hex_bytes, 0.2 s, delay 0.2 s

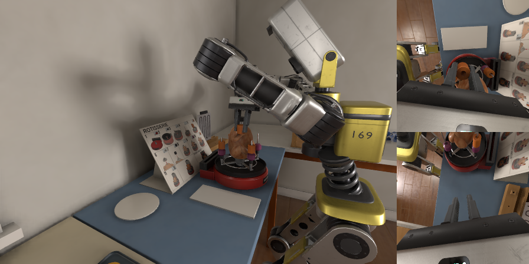R 279 145 1114, -8 87 -48, -99 0 16, 20. L 158 169 706, -15 98 -15, -70 0 71, 26. Base. Camera 435, -1 24 97, 100 3 0

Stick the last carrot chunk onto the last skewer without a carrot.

800800800800800800D1D6568906767A07E99CCDA7800800800
